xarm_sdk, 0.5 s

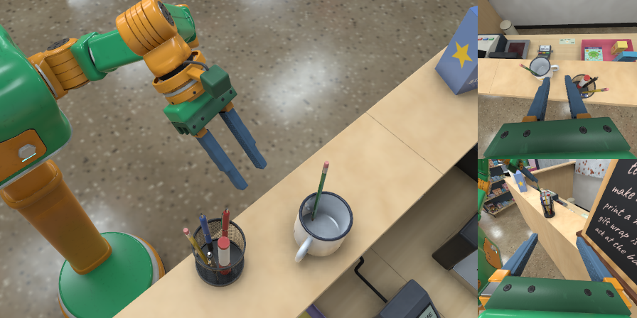R 324 -207 206, 48 77 -42, 79 -59 -18, 80. L 470 246 210, 65 12 -75, 15 -99 -3, 30. Camera 679 31 753, -37 35 -86, 66 75 2
right.set_servo_cartesian([324.1, -206.8, 206.5, -156.4, -62.7, 32.1])
right.set_gripper_position(850)
left.set_servo_cartesian([470.4, 245.7, 209.9, -177.5, -41.7, 6.9])
left.set_gripper_position(323)

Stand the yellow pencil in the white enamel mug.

right.set_servo_cartesian([322.7, -208.3, 206.7, -156.5, -62.9, 32.2])
left.set_servo_cartesian([438.5, 142.7, 206.7, -171.2, -36.2, -9.9])
